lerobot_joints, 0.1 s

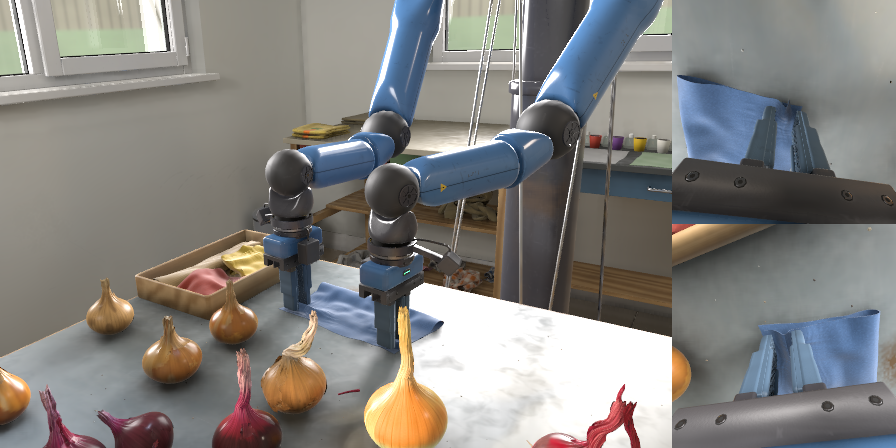R joints -4 24 71 0 -95 -82, 578 -184 18, 0 0 -100, -100 7 0, 18. L joints -21 34 54 0 -88 -73, 596 19 19, 0 0 -100, 100 -7 0, 20. Torso joints 656. Base. Camera 1262 435 452, -75 -58 -31, -60 80 -3
{"right_j1.pos": -3.6, "right_j2.pos": 23.6, "right_j3.pos": 71.3, "right_j4.pos": 0.2, "right_j5.pos": -94.8, "right_j6.pos": -82.1, "right_grip.pos": 20, "left_j1.pos": -20.8, "left_j2.pos": 34.2, "left_j3.pos": 53.9, "left_j4.pos": 0.0, "left_j5.pos": -87.8, "left_j6.pos": -73.0, "left_grip.pos": 21, "t1.pos": 655.5, "forward.pos": 0.0, "left.pos": 0.0, "turn_left.pos": 0.0}

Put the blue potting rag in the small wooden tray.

{"right_j1.pos": -3.6, "right_j2.pos": 23.7, "right_j3.pos": 71.8, "right_j4.pos": 0.2, "right_j5.pos": -95.5, "right_j6.pos": -82.1, "right_grip.pos": 25, "left_j1.pos": -20.8, "left_j2.pos": 34.1, "left_j3.pos": 54.9, "left_j4.pos": 0.0, "left_j5.pos": -88.7, "left_j6.pos": -73.0, "left_grip.pos": 24, "t1.pos": 655.5, "forward.pos": 0.0, "left.pos": 0.2, "turn_left.pos": 0.0}
